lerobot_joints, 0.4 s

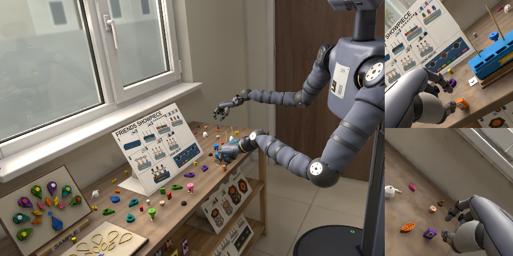R joints 8 39 17 74 39 -40 -6, 563 -610 799, 31 -11 -95, 89 -31 32, 0, tips 16 45 122, 21 76 125, 6 36 72, -9 33 68, -20 34 62. L joints 35 14 -63 91 3 -49 43, 558 -68 785, 28 -16 -95, -82 47 -32, 0, tips 17 -46 122, 21 -77 126, 5 -36 72, -9 -33 68, -19 -33 63. Torso joints 685. Base. Camera 577 1147 1443, 9 -93 -36, -99 -5 -10
{"right_j1.pos": 8.1, "right_j2.pos": 38.9, "right_j3.pos": 17.2, "right_j4.pos": 73.9, "right_j5.pos": 39.1, "right_j6.pos": -39.7, "right_j7.pos": -6.5, "right_grip.pos": 0, "right_thumb_x.pos": 16.1, "right_thumb_y.pos": 44.7, "right_thumb_z.pos": 122.1, "right_index_x.pos": 20.9, "right_index_y.pos": 76.4, "right_index_z.pos": 124.9, "right_middle_x.pos": 5.7, "right_middle_y.pos": 35.9, "right_middle_z.pos": 72.0, "right_ring_x.pos": -9.3, "right_ring_y.pos": 32.9, "right_ring_z.pos": 67.6, "right_little_x.pos": -19.6, "right_little_y.pos": 33.7, "right_little_z.pos": 61.9, "left_j1.pos": 34.9, "left_j2.pos": 14.3, "left_j3.pos": -63.3, "left_j4.pos": 91.0, "left_j5.pos": 2.6, "left_j6.pos": -49.3, "left_j7.pos": 43.0, "left_grip.pos": 0, "left_thumb_x.pos": 16.5, "left_thumb_y.pos": -45.6, "left_thumb_z.pos": 122.4, "left_index_x.pos": 21.1, "left_index_y.pos": -76.7, "left_index_z.pos": 125.7, "left_middle_x.pos": 5.5, "left_middle_y.pos": -36.0, "left_middle_z.pos": 72.5, "left_ring_x.pos": -9.0, "left_ring_y.pos": -32.9, "left_ring_z.pos": 67.6, "left_little_x.pos": -19.5, "left_little_y.pos": -33.2, "left_little_z.pos": 62.5, "t1.pos": 684.7, "forward.pos": 0.0, "left.pos": 0.0, "turn_left.pos": 0.0}

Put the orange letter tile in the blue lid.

{"right_j1.pos": 8.1, "right_j2.pos": 38.9, "right_j3.pos": 17.2, "right_j4.pos": 73.9, "right_j5.pos": 39.1, "right_j6.pos": -39.7, "right_j7.pos": -6.5, "right_grip.pos": 0, "right_thumb_x.pos": 15.9, "right_thumb_y.pos": 43.9, "right_thumb_z.pos": 122.5, "right_index_x.pos": 20.9, "right_index_y.pos": 76.4, "right_index_z.pos": 124.9, "right_middle_x.pos": 5.8, "right_middle_y.pos": 36.3, "right_middle_z.pos": 72.6, "right_ring_x.pos": -9.7, "right_ring_y.pos": 33.0, "right_ring_z.pos": 66.8, "right_little_x.pos": -18.5, "right_little_y.pos": 34.5, "right_little_z.pos": 61.7, "left_j1.pos": 33.7, "left_j2.pos": 13.5, "left_j3.pos": -64.8, "left_j4.pos": 86.9, "left_j5.pos": -0.2, "left_j6.pos": -45.1, "left_j7.pos": 45.0, "left_grip.pos": 0, "left_thumb_x.pos": 16.5, "left_thumb_y.pos": -45.6, "left_thumb_z.pos": 122.4, "left_index_x.pos": 21.1, "left_index_y.pos": -76.6, "left_index_z.pos": 125.6, "left_middle_x.pos": 5.2, "left_middle_y.pos": -36.2, "left_middle_z.pos": 72.6, "left_ring_x.pos": -9.3, "left_ring_y.pos": -32.8, "left_ring_z.pos": 67.0, "left_little_x.pos": -18.6, "left_little_y.pos": -33.4, "left_little_z.pos": 62.7, "t1.pos": 684.8, "forward.pos": 0.0, "left.pos": 0.0, "turn_left.pos": 0.0}
